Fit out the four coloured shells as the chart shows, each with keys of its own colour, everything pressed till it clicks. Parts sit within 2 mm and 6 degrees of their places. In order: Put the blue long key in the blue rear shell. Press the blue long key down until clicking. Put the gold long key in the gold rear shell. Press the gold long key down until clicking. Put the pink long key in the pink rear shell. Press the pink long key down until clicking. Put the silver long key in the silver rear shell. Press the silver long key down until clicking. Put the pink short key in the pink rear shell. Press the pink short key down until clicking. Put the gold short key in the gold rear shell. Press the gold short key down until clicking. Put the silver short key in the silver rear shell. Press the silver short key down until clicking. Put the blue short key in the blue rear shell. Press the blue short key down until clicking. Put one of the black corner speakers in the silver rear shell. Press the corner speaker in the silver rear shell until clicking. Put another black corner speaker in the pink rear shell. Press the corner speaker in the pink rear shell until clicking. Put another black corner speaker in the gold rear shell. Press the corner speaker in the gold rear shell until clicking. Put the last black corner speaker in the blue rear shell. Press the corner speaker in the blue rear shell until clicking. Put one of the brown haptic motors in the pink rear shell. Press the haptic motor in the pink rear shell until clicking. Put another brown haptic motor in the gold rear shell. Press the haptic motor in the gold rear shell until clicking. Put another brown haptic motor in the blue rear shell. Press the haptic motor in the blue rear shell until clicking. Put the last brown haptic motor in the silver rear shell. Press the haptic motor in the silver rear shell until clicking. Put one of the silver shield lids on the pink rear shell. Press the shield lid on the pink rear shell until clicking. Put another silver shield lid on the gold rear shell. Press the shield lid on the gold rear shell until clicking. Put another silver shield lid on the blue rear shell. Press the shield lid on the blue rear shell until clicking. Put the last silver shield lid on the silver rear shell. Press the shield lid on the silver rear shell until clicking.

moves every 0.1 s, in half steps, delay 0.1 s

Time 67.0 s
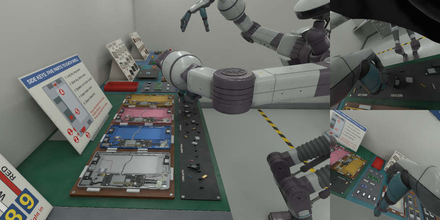C524 R549521594500600500400500510119t521486652i530630654m506630655e653530645 L537605501501600500405501467000t524452633i528434635m509445579e554551399

L489500390498474498500e537500389
L489498390498474498500e540498395
L489500390498476498500e546498397
L489500390498476500500e550496401
L487500390498476500500e554498405
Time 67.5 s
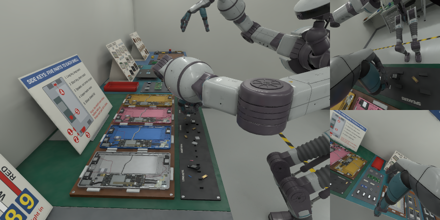C524 R549521594500600500400500510119t521486652i530630654m506630655e653530645 L534605473501600500416501446000t524452633i528434635m509445579e564551370

L487500390498476498500e556496411
L485500390498476498500e558496417
L485500390498476500500e560496421
L485500390498476500500e560494427
L483502390498476500500e560498435
